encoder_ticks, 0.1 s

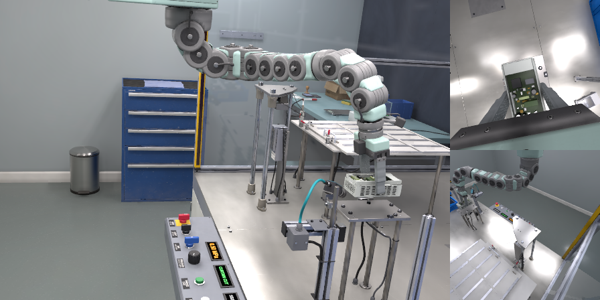R joints 40 31 31 3 9 -32 -64, 200 -666 1164, 17 -13 -98, -60 -80 0, 70. Torso joints 457. Base. Camera -1050 -1144 1607, 74 61 -28, 65 -76 7
2503,2401,2406,2077,2145,1682,1314,70,457,0,0,2048

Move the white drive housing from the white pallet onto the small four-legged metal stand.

2511,2401,2402,2075,2145,1684,1314,60,457,0,0,2048
